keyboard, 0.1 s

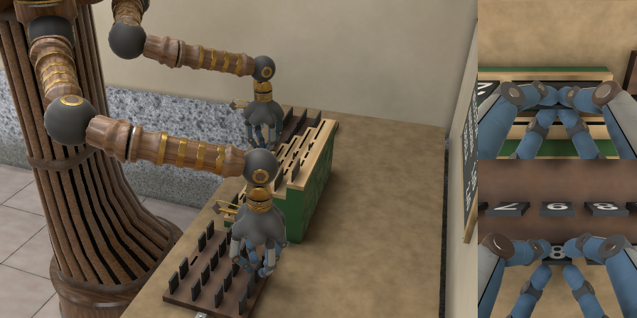R 37 820 874, 0 100 0, 92 0 40, 28, tips 0 -24 179, 24 0 179, 0 24 179, -23 0 178. L 77 792 1411, 4 100 -2, -40 3 92, 7, tips 0 13 177, 12 1 176, -1 -13 177, -13 -1 177. Base. Camera 880, -1 51 86, 100 1 0

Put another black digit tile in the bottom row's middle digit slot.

R> x1 L> d1 f2 w1 x7 middle 0 0 1
